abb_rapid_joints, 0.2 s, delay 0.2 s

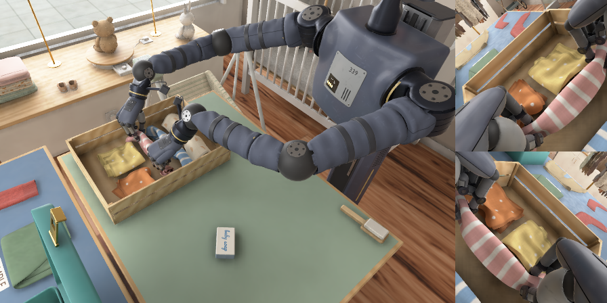R joints 63 41 -61 63 83 -56 -18, 679 -276 844, -6 8 -100, 85 53 -1, 0, tips 14 36 125, 17 53 126, 6 45 62, -10 43 56, -22 42 51. L joints 75 -4 -88 61 43 -66 73, 639 -123 846, -1 -10 -100, -100 3 1, 0, tips 16 -36 125, 16 -53 126, 6 -45 63, -10 -43 56, -22 -42 51. Torso joints 655. Base. Camera 749 553 1604, -31 -62 -72, -91 41 3
T_ROB_R: MoveAbsJ [63.0,41.1,-60.7,62.8,83.5,-56.2,-18.3], vmax, fine, tool0;
T_ROB_R: g_MoveTo 0.0;
T_ROB_R: Set_thumb [14.4,35.6,124.6];
T_ROB_R: Set_index [16.5,52.6,125.9];
T_ROB_R: Set_middle [6.2,44.8,62.5];
T_ROB_R: Set_ring [-10.0,43.4,55.8];
T_ROB_R: Set_little [-21.7,42.0,50.9];
T_ROB_L: MoveAbsJ [74.9,-3.6,-88.0,60.5,42.8,-65.8,72.9], vmax, fine, tool0;
T_ROB_L: g_MoveTo 0.0;
T_ROB_L: Set_thumb [16.4,-35.9,124.9];
T_ROB_L: Set_index [16.4,-52.8,126.0];
T_ROB_L: Set_middle [6.4,-44.8,62.9];
T_ROB_L: Set_ring [-10.5,-42.9,55.9];
T_ROB_L: Set_little [-21.8,-41.7,51.2];
Set_torso [654.8];
Set_base [0.0,0.0,0.0];

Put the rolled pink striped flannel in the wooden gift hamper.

T_ROB_R: MoveAbsJ [66.4,36.4,-62.8,54.4,83.9,-64.7,-18.9], vmax, fine, tool0;
T_ROB_R: Set_thumb [16.4,51.2,119.6];
T_ROB_R: Set_index [19.6,35.6,119.3];
T_ROB_R: Set_middle [6.2,44.8,62.4];
T_ROB_R: Set_ring [-10.2,43.7,55.5];
T_ROB_R: Set_little [-21.1,41.1,51.7];
T_ROB_L: MoveAbsJ [73.9,-5.4,-84.1,53.7,51.5,-66.2,65.1], vmax, fine, tool0;
T_ROB_L: Set_thumb [16.7,-52.5,119.2];
T_ROB_L: Set_index [20.0,-34.7,118.8];
T_ROB_L: Set_middle [6.4,-44.6,62.7];
T_ROB_L: Set_ring [-10.7,-43.2,55.7];
T_ROB_L: Set_little [-21.4,-41.7,51.1];
